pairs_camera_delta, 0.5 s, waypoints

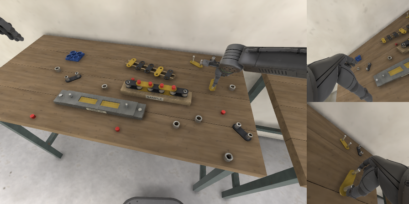R 278 -102 654, 0 61 79, 41 -72 56, 38, tips 13 4 105, 13 72 106, 5 37 56, -8 34 51, -18 33 46. L -390 -147 394, 0 61 79, -3 79 -61, 81, tips 13 10 103, 18 -89 104, 3 -90 105, -11 -90 102, -24 -88 86. Base. Head 1 52. Camera 524, 0 -61 -79

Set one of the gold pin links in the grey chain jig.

R: position x=-85 y=-22 z=-58 rotation rx=+0.5 ry=-14.7 rz=-15.4 grip=-14 thumb thumb_x=+1 thumb_y=+12 thumb_z=+0 index index_x=+1 index_y=-12 index_z=+0 middle middle_x=+0 middle_y=+0 middle_z=-2 ring ring_x=+0 ring_y=+0 ring_z=-2 little little_x=+0 little_y=+1 little_z=-2 | L: position x=+0 y=+0 z=+0 rotation rx=+0.1 ry=+0.0 rz=+0.0
